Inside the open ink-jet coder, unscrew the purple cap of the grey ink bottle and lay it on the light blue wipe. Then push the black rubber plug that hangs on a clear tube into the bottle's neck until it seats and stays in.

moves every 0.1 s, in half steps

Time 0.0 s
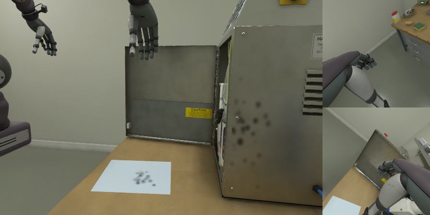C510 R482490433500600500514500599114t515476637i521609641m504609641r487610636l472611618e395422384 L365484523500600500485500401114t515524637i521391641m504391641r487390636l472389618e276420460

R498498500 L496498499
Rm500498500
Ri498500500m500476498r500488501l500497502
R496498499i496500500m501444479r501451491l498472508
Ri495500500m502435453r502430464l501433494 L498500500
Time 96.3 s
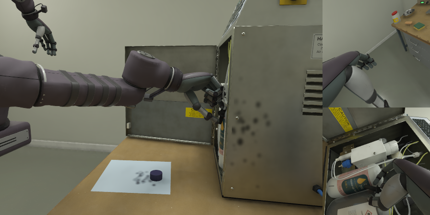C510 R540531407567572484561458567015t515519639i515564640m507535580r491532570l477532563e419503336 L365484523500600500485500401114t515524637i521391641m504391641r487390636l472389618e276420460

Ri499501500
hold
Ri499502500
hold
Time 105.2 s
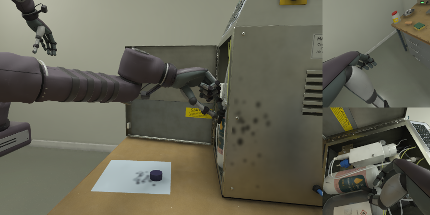C510 R538527408569569477562460567011t515523640i515562641m507535579r491532570l477532562e420501336 L365484523500600500485500401114t515524637i521391641m504391641r487390636l472389618e276421460

R520520493e513542507
R516516494498500500500e511538507
R509510496e509528506
R505506497
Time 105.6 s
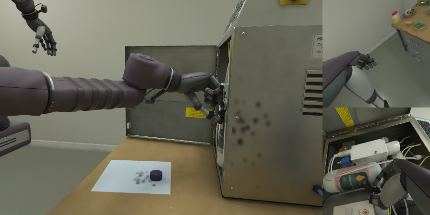C510 R542530407569568476562460567010t515523640i515561640m507535579r491532570l477532562e421508337 L365484523500600500485500401114t515524637i521391641m504391641r487390636l472389618e276420460

R502504499m500500501
hold
Ri499502501
hold
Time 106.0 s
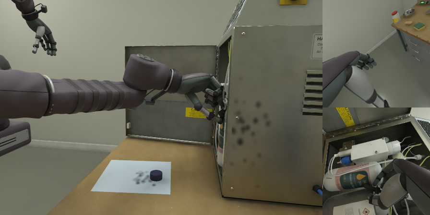C510 R542531407570568476562460568010t515522640i515560640m507535580r491532570l477532562e421509337 L365484523500600500485500401114t515524637i521391641m504391641r487390636l472389618e276420460

hold
Ri500503501
hold
hold
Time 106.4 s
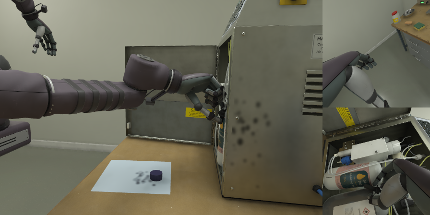C510 R542531407570568476562460568010t515522640i515560641m507535580r491532570l477532562e421509337 L365484523500600500485500401114t515524637i521391641m504391641r487390636l472389618e276420460

Ri500504501
hold
hold
hold
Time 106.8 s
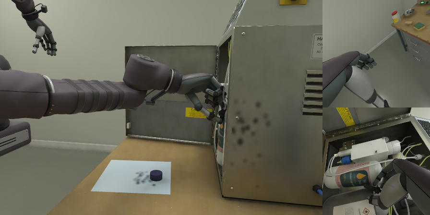C510 R542531407570568476562460568011t515522640i515561641m507535580r491532570l477532562e421509337 L365484523500600500485500401114t515524637i521391641m504391641r487390636l472389618e276420460

Ri499504500
hold
Rm499500499
Rt500505500i500498501
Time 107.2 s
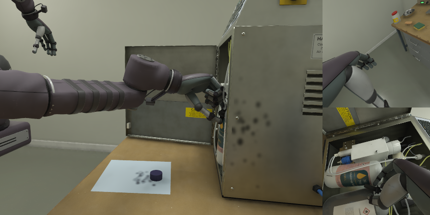C510 R542531407570568476562460568010t515522640i515560640m506535580r491532570l477532562e421509337 L365484523500600500485500401114t515524637i521391641m504391641r487390636l472389618e276420460

Ri500497501
Rt500505500i500496500
Rt500504500i500494500m500500501
Rt500504500i500494500
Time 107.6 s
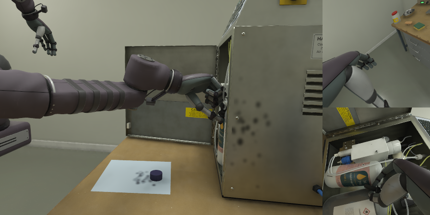C510 R542531407569568476562460567001t515529640i515555641m506534579r491532570l477532562e422509337 L365484523500600500485500401114t515524637i521391641m504391641r487390636l472389618e276420460

Rt500504500i500494500
Rt500504500i500493499
Rt500503499i500495498m500501500
Rt500507498i501492496m500501497r500500497l500501498
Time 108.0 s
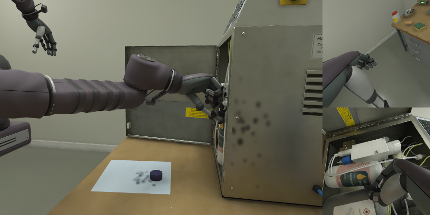C510 R542531407569568476562460567000t515530640i515552641m506535579r491532570l477532562e422509337 L365484523500600500485500401114t515524637i521391641m504391641r487390636l472389618e276420460

Rt501511497i502490495m500500496r500500496l500501497
Rt501510497m500500496
Rt501510497m500500496r500501496l500501497
Rt500506498i500494498m500500496l500501497
